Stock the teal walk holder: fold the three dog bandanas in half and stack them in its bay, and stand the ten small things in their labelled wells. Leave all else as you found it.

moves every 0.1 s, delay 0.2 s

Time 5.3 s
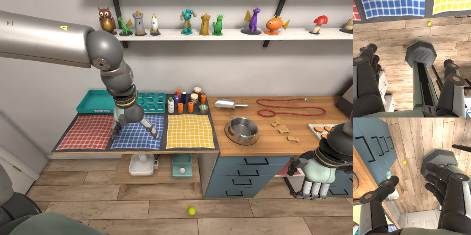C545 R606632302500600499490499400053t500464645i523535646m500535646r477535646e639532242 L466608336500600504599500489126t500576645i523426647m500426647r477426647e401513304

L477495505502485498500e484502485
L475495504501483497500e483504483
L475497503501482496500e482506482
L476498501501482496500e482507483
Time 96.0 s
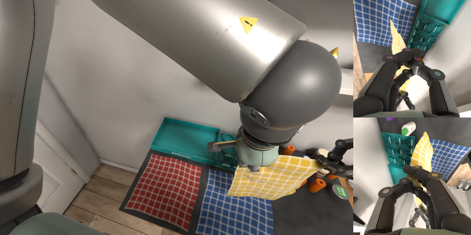C545 R602590296480591536482533407000t500500643i523492643m500512650r477494643e646539205 L552590302528591531501467594000t500499643i523508642m500486650r477508643e468491300

hold
hold
hold
hold
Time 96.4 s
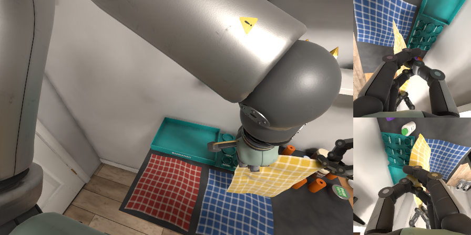C545 R602590296480591536482533407000t500500643i523492643m500512650r477494643e646539205 L552590302528591531501467594000t500499643i523508642m500486650r477508643e468491300

hold
hold
hold
hold
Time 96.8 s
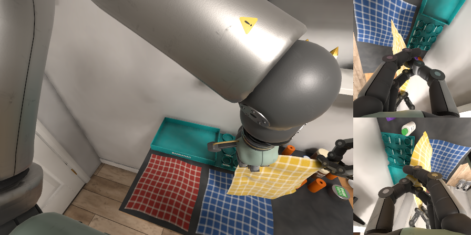C545 R602590296480591536482533407000t500500643i523492643m500512650r477494643e646539205 L552590302528591531501467594000t500499643i523508642m500486650r477508643e468491300

hold
hold
hold
hold
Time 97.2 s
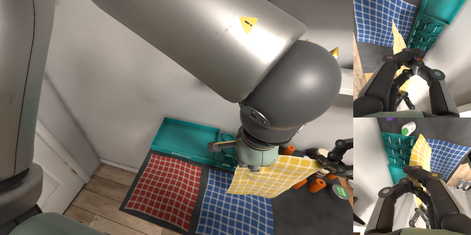C545 R602590296480591536482533407000t500500643i523492643m500512650r477494643e646539205 L552590302528591531501467594000t500499643i523508642m500486650r477508643e468491300

hold
hold
hold
hold
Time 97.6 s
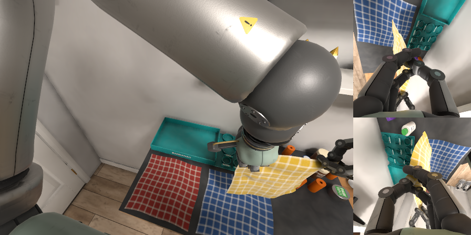C545 R602590296480591536482533407000t500500643i523492643m500512650r477494643e646539205 L552590302528591531501467594000t500499643i523508642m500486650r477508643e468491300

hold
hold
hold
hold
